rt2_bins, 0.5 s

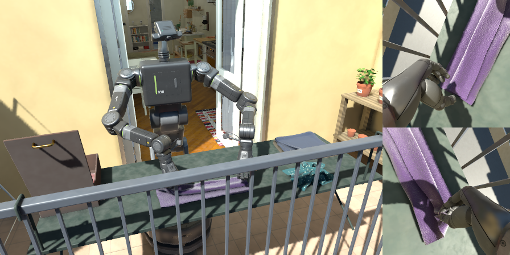R 511 -63 826, -32 -21 -92, 78 50 -38, 0, tips 15 39 125, 22 54 126, 4 53 126, -12 47 122, -27 49 110. L 518 298 835, -34 20 -92, -80 45 39, 44, tips 15 -17 125, 22 -76 126, 4 -75 127, -13 -77 122, -29 -76 110. Base. Camera 1597 -143 1623, -89 16 -42, 19 98 -4

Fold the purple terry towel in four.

0 115 127 120 139 108 145 255 128 128 128 128 128 128 128 128 128 128 128 128 128 128 128 132 130 130 120 105 92 126 128 128 128 128 128 128 128 126 128 128 128 128 129 125 127 128 128 128
